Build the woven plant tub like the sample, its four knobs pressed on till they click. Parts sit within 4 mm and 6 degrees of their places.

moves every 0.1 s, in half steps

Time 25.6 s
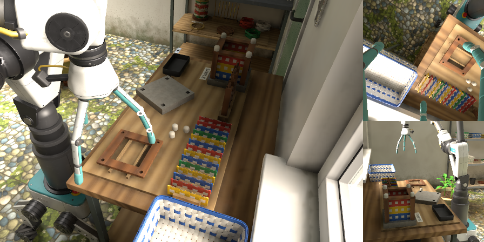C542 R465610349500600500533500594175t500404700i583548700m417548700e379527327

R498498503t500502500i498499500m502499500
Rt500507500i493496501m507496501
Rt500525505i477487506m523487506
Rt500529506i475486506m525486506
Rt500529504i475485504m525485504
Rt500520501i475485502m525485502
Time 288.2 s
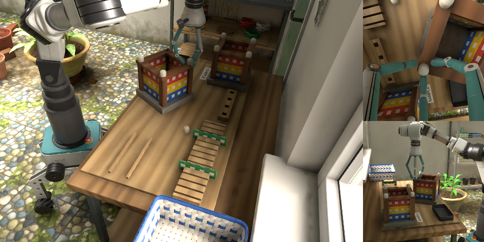C542 R514631477500600500452500587034t500478699i523512699m480511700e456556409

R496466502500502500500i500500501
R498464503i496499500
R499472502i496498499
R499484502i497499499
hold
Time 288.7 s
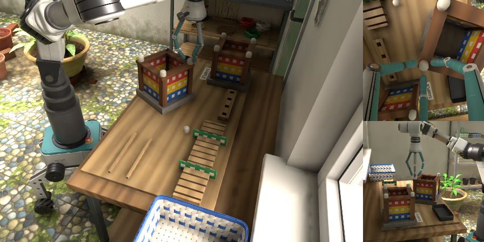C542 R514626477500600500452500588033t500478699i520512700m480511700e455554410

hold
Rm501500500
Rt500505500i495497500m505497500
Rt500511500i490494500m510494500
Rt500507500i494497500m505497500
Rt500510497i487492495m514492495
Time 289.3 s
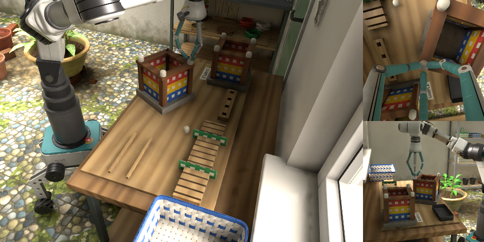C542 R514626477500600500452500588014t500487699i512507699m488507699e455554410

Rt500501500i498499500m502499500
Rt500507498i491495497m509494497
Rt500519493i477487489m523487489
Rt500499500i500500501m501500500
R496500502t500499501i499499500m502499500
R498504503t500495503i505503503m495503503
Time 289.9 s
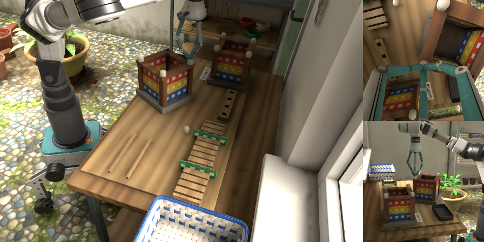C542 R514626477500600500452500588001t500492698i506503698m495502698e455554410

R498510503500502500500t500498502m496503502
R498512503
R499518502m495504502
R497520501
R498524499m493506504
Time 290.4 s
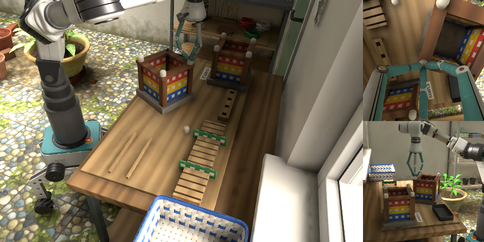C542 R514627478501600500453500588005t500490700i509505700m495502696e455554410

R498526499m492506505e505520491
R498530499m491507506
R500498500m489508507
R498498499m488509508
Rm487510508
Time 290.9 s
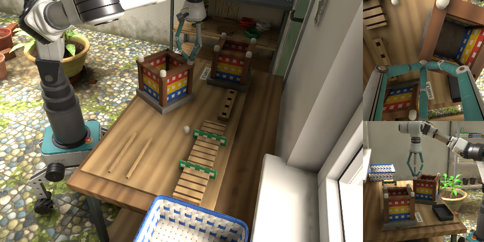C542 R514627478500600500453500588006t500490700i510505700m494503697e456555410

Rm487509507
Rm502499499
Rm507495496
hold
Rm504497498
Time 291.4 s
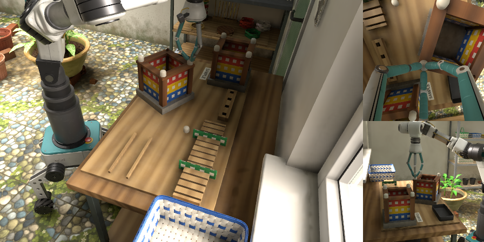C542 R514627478500600500453500588010t500490700i509505699m489507700e455555410

R497494501t500494500i505503500m497501499
R497484501t500486500i511507500m492504500
R497474493t500485500i513508500m490505500
R497464482500504500500t500493500i507504500m493504500
R496474456500512500500i502501500
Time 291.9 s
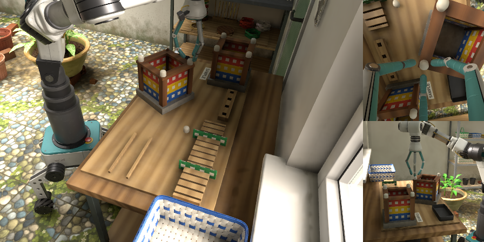C542 R514624477500600500453500588036t500475700i521513700m481511700e455554410

R495498422500522500500t500502500i499499500
R495534392500528500500
R494570373500532500500
R493596368500534500500
R492614369500534500500e449584425
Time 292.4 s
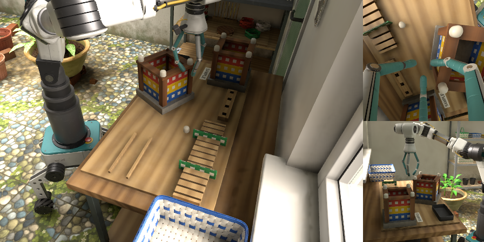C542 R514631457500600500470500595034t500477700i521512699m480512700e446561398

R492618374500534500500e451584434
R492618381498532499500e452582441
R494608394498528499500e458568454
R493592410498524499500e465556465
R495570434498518499500e477544477
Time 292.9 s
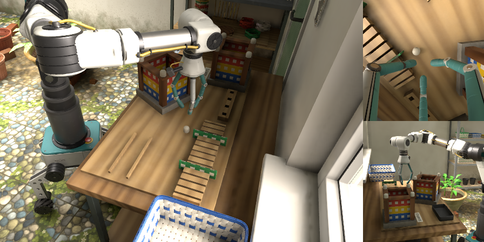C542 R513654434500600500490500600034t500477700i520512699m480512700e437575386

R497548463
R498530485
R498514496
hold
R497498501500500500500
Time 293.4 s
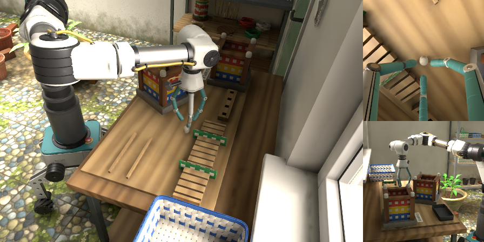C542 R513661429500600500495500600034t500477700i520512699m480512700e435579385

hold
hold
R495512501
R493528500
R491540499
R493540500
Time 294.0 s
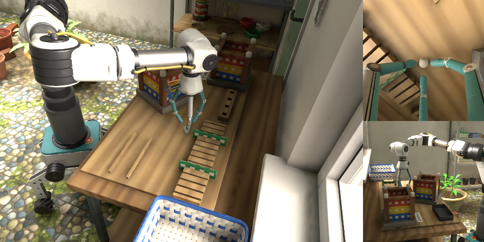C542 R512664428500600500495500600034t500477700i520512699m480512700e435580384

R495536501
R496532502
hold
R499510502
hold
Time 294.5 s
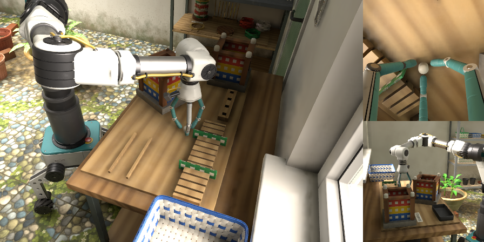C542 R512671428500600500495500600034t500477700i520512699m480512700e435581385

hold
hold
Rt500503500i498499500m503499500
Rt500505500i496498500m505498500
Rt500505500i496498500
Rt500505500i496498500m504497500
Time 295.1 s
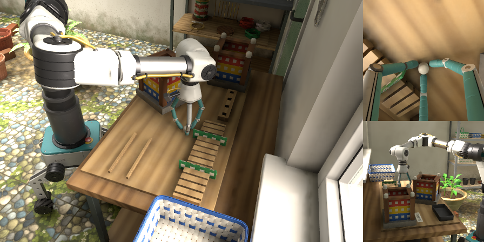C542 R512671428500600500495500600026t500481700i517510699m484510700e435581385

Rt500505500i496498500m504497500
Ri496497500
Rt500507498i492495497m508495497
Rt500515494i481489492m519489492
R496496502t500520492i475486489m525485488
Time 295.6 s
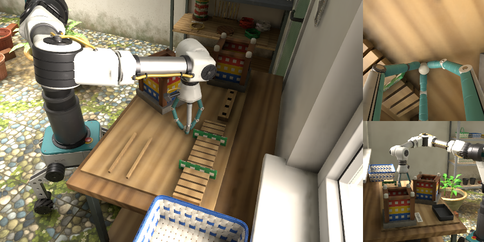C542 R512671428500600500495500600016t500487699i513507699m487507699e435581385

R496488502t500517494i478488491m523487490
R496474502t500516494i478488490m524485489
R495448509i477488490
R493422519
R488392539t500517494m525485488e505476508
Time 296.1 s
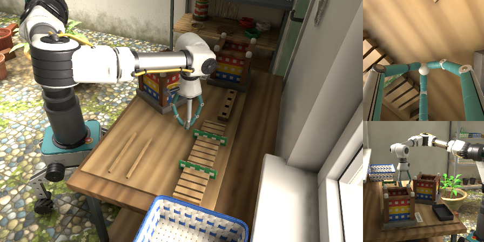C542 R512665429500600500495500600015t500488698i512507699m487507699e435580384

R483366560
R478348575
R474340590
R471354604e529430538
R465376621e535430547
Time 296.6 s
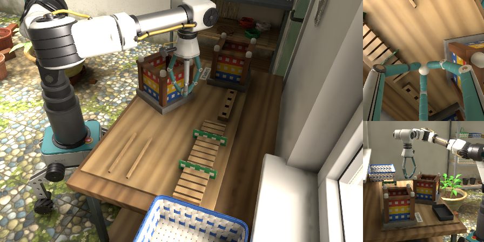C542 R508637443501600500495500600015t500488698i512507699m487508699e437569389

R458414645e545432557
R454444666e553434567
R449468679
R448480684t500516494i476489490
R450486677e560438594
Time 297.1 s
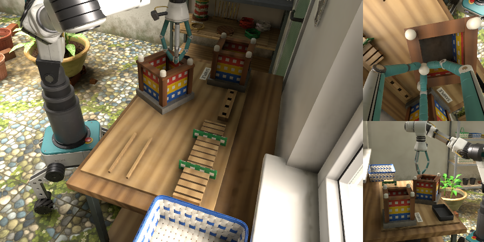C542 R500625475501600499495501600015t500488698i512507699m487507699e447554403

R453488665e557448595
R460496637e548464583
R470502605502498501500i476488489m527485487
R480510565t500517494
R488512532
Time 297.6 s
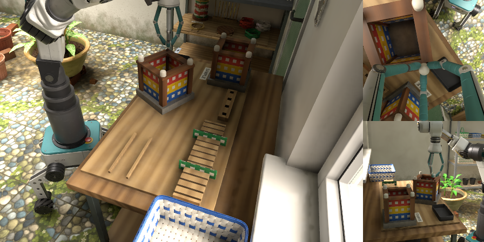C542 R492625500500600499495501600015t500488698i512508698m487507699e456545420

R493510512i475488489m527484487
hold
Rm526485487
hold
hold
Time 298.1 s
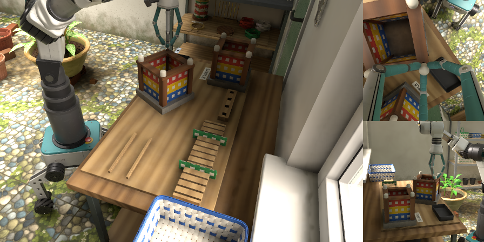C542 R492627502500600500494500600015t500488698i512508698m487507699e457545420

R500500500
R500502500502502501500m527485487
R501506498
R500508500
R499510502
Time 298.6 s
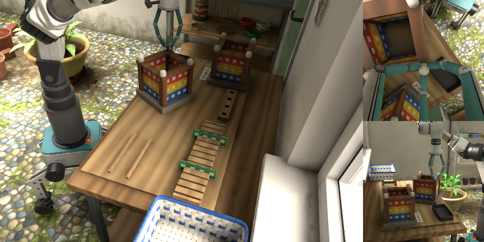C542 R492628501499600500495500600015t500488698i512508698m487507699e457546420

R498512503
R496514502
R497514501
R497512501
R497508501
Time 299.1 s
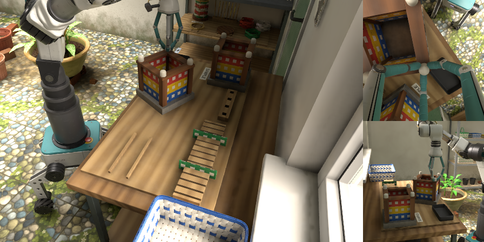C542 R492631501499600501495499600015t500488698i512508698m487507699e457546420

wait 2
Rt499514495i479490491m522488490
R499500502t500505498i492496497m509495497
Rt500499500i501500500m499500500
Rt500499500i501501500m499500500
Rt500499500i501501500m499501500
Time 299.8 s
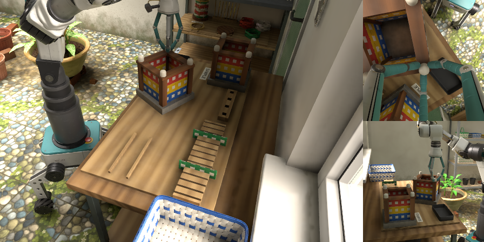C542 R492631502499600501495499600019t500486698i514508699m485508699e458547420

Rt500498500i501501500m498501500
Rt500494500i504502500m496502500
Rt500493500i505503500m496503500
Rt500495500i504502500m497502500
Rt500497501
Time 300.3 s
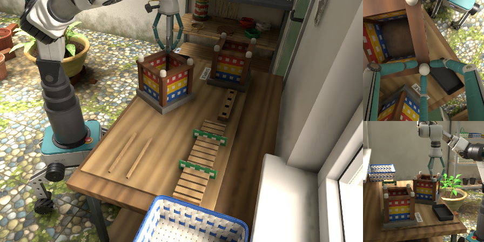C542 R492631501499600500495499600031t500479698i519512699m481511699e458547420

hold
R496488502i501500501
R497478501
R497466501e494498494
R497464501e495498497
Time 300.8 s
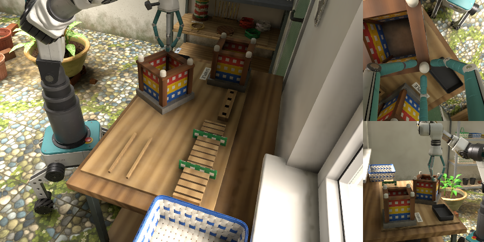C542 R492629501499600501495499600033t500477699i520512700m481511699e457546420

R496472502e498500496
R498482503e499502497
hold
hold
hold
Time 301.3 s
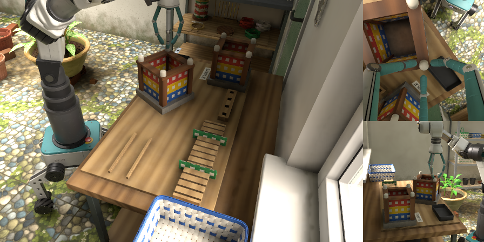C542 R492626502499600501495499600033t500477699i520512700m481511699e457545420

Rt500505500i495497499m504498500
Rt500510500i490494499m508495500
Rt500507500i494496500m506497500
Rt500509497i488493496m511493496
Rt500501500i499500500m501499500
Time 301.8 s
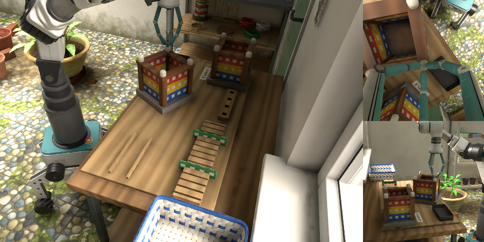C542 R492626502499600501495499600013t500487699i511506699m489507698e457545420

Rt500501500i498499500m501499500
Rt500514495i483490493m517490493
Rt500500501i501500501m499501501
Rt500503499i496498499m504498499
Rt500499501i500500501m500501501
R496500502t500501500i498499500m502499500
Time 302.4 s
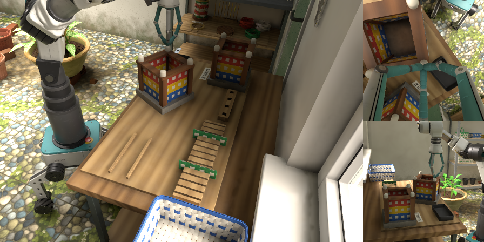C542 R492626502499600501495499600001t500492698i505503698m494503698e457545420

R498504503t500509497i487493495m512493495
R497510505498502499500t500498502i504503502m497502502
R498512503
R496514502
R497518501t500499500i506504502
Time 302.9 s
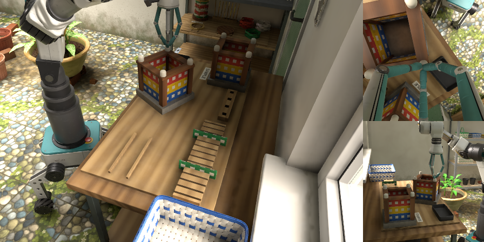C542 R492626502500600500496500600003t500490700i504502697m492504699e457545420

R499522502i507505503
R499526502i508506504m499501501
R497530501i509506505
R498498499t500499500i509507506
Ri511509507m499501501
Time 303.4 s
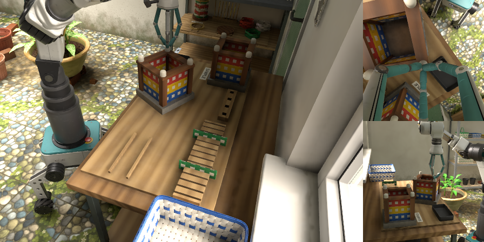C542 R492627502500600500496500600005t500489699i505502696m490506700e457545421

Ri512509508
Ri512508506m501500500
R496502502
Ri511507505
Ri511507505
R496498502t500495500i516511504m495502499
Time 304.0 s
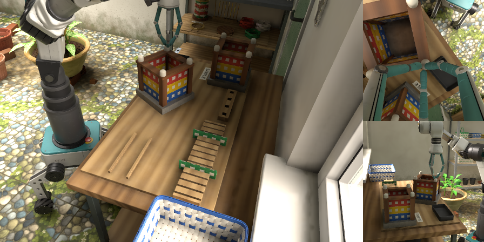C542 R492626502500600500496500600008t500489699i508505700m491506700e457545421

R496490502t500489500i522514503m490505499
R496468502t500485500i529517502m486508500
R496434502t500484500i512506498m485509500e488486497
R495412501t500486500i503501497m487508500e486482501
R496408502t500491500i497498498
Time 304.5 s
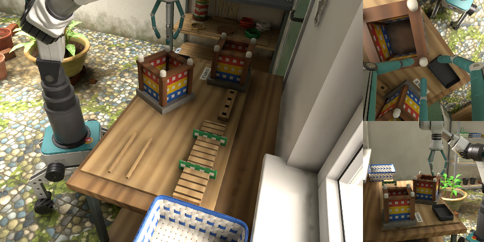C542 R492619502500600500496500600056t500468700i533520701m472516699e455542421

R497426501i498498499
R496452502
hold
hold
R499496502
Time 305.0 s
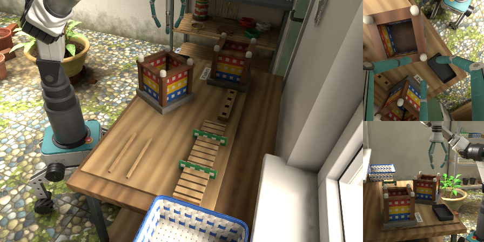C542 R492609502500600500496500600060t500464700i532518700m469518699e453539422

hold
hold
hold
hold
hold
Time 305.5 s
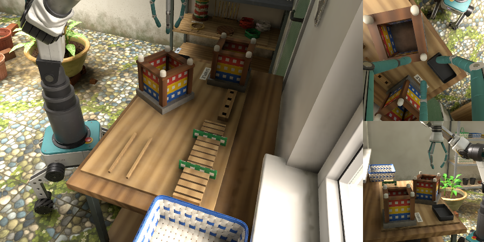C542 R492609502500600500496500600060t500464700i532518700m469518699e453539422

hold
hold
hold
hold
hold
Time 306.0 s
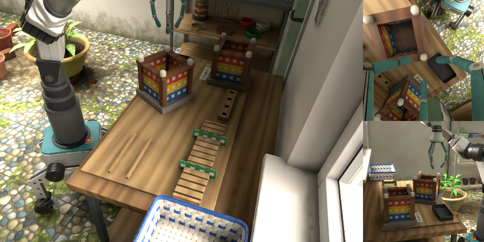C542 R492609502500600500496500600060t500464700i532518700m469518699e453539422

done
